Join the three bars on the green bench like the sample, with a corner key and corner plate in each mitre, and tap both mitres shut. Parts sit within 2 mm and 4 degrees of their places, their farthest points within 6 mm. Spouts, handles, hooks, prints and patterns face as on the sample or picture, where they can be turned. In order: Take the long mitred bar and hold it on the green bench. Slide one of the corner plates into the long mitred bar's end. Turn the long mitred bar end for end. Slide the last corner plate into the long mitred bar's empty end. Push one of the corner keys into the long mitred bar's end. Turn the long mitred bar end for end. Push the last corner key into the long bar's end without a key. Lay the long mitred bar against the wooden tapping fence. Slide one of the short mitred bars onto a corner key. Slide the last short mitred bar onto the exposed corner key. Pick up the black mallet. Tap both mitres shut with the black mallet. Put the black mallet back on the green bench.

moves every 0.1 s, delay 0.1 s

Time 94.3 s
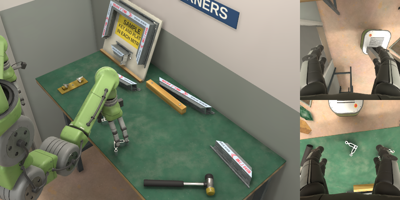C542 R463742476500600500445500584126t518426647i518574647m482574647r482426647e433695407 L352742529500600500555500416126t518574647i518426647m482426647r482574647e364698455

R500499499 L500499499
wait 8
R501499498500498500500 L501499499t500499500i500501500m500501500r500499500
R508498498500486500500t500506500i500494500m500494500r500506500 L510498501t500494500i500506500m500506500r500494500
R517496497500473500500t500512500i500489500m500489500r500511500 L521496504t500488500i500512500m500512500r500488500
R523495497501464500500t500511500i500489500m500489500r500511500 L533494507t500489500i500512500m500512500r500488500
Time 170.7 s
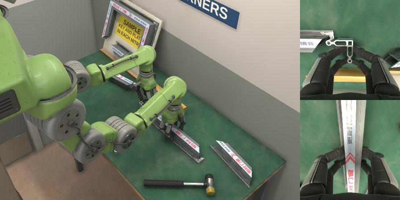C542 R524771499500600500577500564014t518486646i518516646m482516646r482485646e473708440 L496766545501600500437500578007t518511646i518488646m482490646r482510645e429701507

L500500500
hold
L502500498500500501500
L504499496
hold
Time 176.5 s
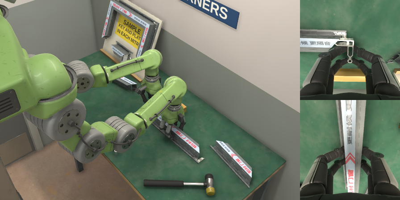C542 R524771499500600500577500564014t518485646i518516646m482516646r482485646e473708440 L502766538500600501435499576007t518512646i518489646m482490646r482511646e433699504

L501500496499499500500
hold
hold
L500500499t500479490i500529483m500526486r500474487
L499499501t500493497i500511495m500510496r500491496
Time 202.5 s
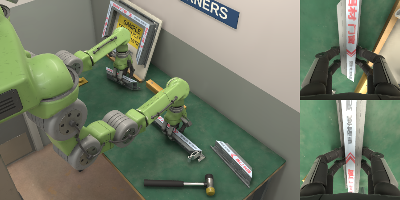C542 R526769496499600500423500437014t518486646i518516646m482516646r482486646e474700439 L468766583500600500563500578018t519517647i518484646m482484646r482517647e417701524

R495467495 L486470488t500473485i500537478m500535480r500462477
R489472490 L473482476t500474486r500463478e482516482
R485481487 L463493469
R485491486 L460498467
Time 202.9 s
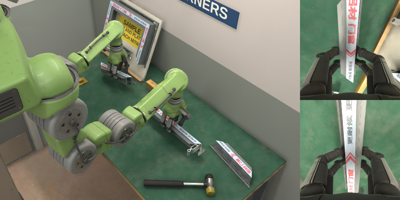C542 R522756493500600501423500436014t518486646i518516646m482516646r482486646e470698435 L458755575500600501563499578015t519515646i518485646m482484646r482515646e409706516

R489498490 L466500470
R495500495 L475501478
L485501487
L493501494
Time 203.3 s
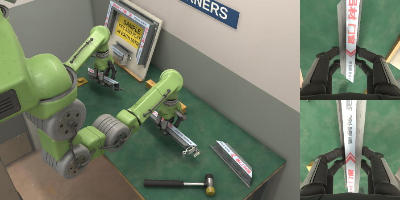C542 R519756491500600500423500436014t518486646i518516646m482516646r482486646e468698433 L447755566500600501563499578015t519515646i518485646m482484646r482515646e401710507

hold
L500499499
hold
hold
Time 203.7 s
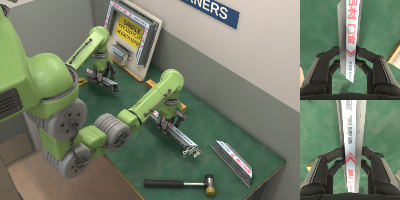C542 R519756491500600500423500436014t518486646i518516646m482516646r482486646e468698433 L447755566500600500563500578015t519515646i518485646m482484646r482515646e400711506

hold
R500499498 L498499498
L498499498
hold
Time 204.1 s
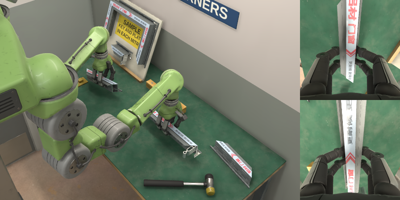C542 R519756491500600500423500436014t518486646i518516646m482516646r482486646e468698433 L446755565500600500563500578015t519515646i518485646m482484646r482515646e400711506

hold
B503500500
B513500500
B525500500
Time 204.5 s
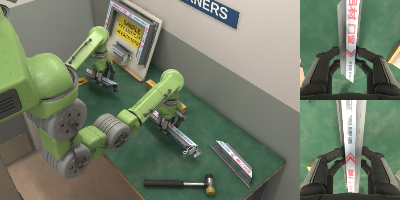C542 R520756491500600500423500436014t518486646i518516646m482516646r482486646e468698433 L446755566500600500563500578015t519515646i518485646m482484646r482515646e400711506

B535500500
B539500500
B537500500
B527501500
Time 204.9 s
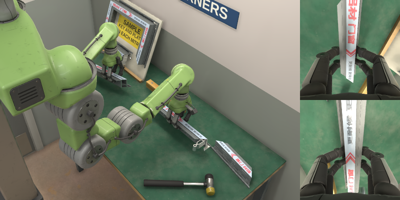C542 R532756501500600500423500436014t518486646i518516646m482516646r482486646e479698441 L459756575500600500563500578015t519515646i518485646m482484646r482515646e410711515

B513501500
hold
hold
R496497496
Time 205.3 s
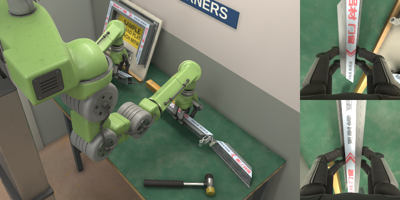C542 R536756504500600500423500436014t518486646i518516646m482516646r482486646e484699446 L462756579500600500563500578015t519515646i518485646m482484646r482515646e415711519

hold
hold
hold
hold
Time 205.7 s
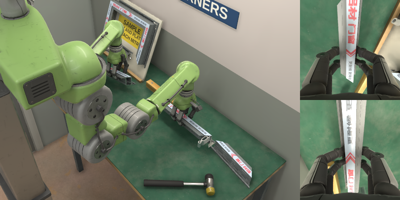C542 R535756504500600500423500436014t518486646i518516646m482516646r482486646e484698446 L462756579500600500563500578015t519515646i518485646m482484646r482515646e416711519

hold
hold
R491497508 L492497504
R485499521 L488499513
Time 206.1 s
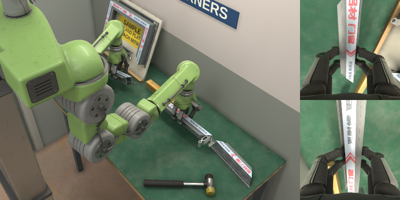C542 R535756504500600500423500437014t518486646i518516646m482516646r482486646e484698446 L462755579500600500563500578015t519515646i518485646m482484646r482515646e416711519

R478499533 L483500520
R472498541 L480500522
R468497544 L482499519
R466496544 L486499512
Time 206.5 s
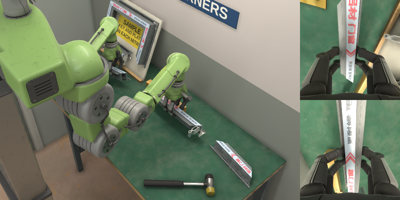C542 R525756519500600500423500436014t518486646i518516646m482516646r482486646e483697453 L455756587500600499563501578015t519515646i518485646m482484646r482515646e414710523

R467496542 L492498505
R470499538
R480509526
R490521513
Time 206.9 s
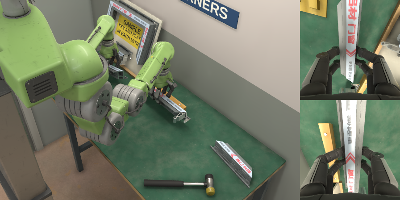C542 R512756537500600499423500436014t518486646i518516646m482516646r482486646e480694466 L452756590500600500563500578015t519515646i518485646m482484646r482515646e414710525

R496528504
R500527499
R501520497
R500512497
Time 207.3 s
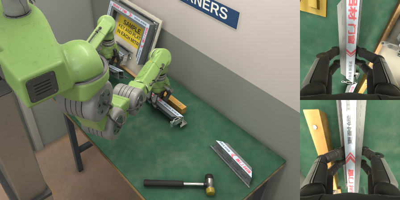C542 R510768540500600499423499436014t518486646i518516646m482516646r482486646e480696469 L452756590500600500563500578015t519515646i518485646m482484646r482515646e414710525

R500504498
hold
hold
hold
hold
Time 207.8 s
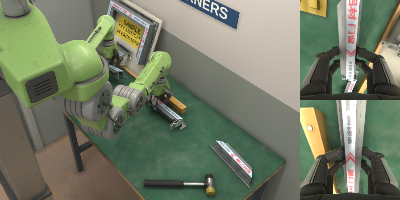C542 R510770540500600500423500436014t518486646i518516646m482516646r482486646e480697469 L452756590500600500563500578015t519515646i518485646m482484646r482515646e414710525

hold
R501498499 L501497499
hold
hold
hold
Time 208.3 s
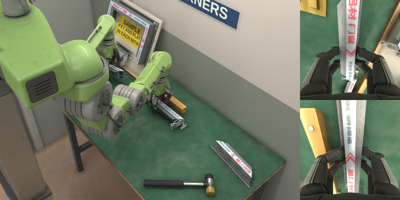C542 R511770540500600500423500436014t518486646i518516646m482516646r482486646e480697469 L452755590500600500563500578015t519515646i518485646m482484646r482515646e414710525

R500499498t500514494i500480491m500480491r500520491
Rt500499500i500499500m500499500r500501500
Ri500501500m500501500r500499500
Rt500499500i500501500m500501500r500499500
Rt500499499i500501499m500501499r500499499
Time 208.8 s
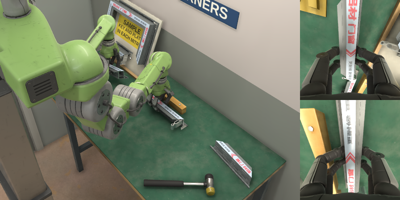C542 R511770540500600500423500436019t518483646i518518647m482518647r482483647e480697469 L452755590500600500563500578015t519515646i518485646m482484646r482515646e414710525

Rt500498499i500502499m500502499r500498499
Rt500491500i500508500m500508500r500491500
Rt500486500i500513500m500513500r500485500
Rt500488501r500487501
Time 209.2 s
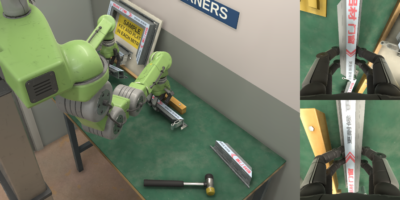C542 R511770540500600500423500436029t518478646i518523646m482523646r482478646e480697469 L452755590500600500563500578015t519515646i518485646m482484646r482515646e414710525

Ri500507500m500507500
hold
hold
hold
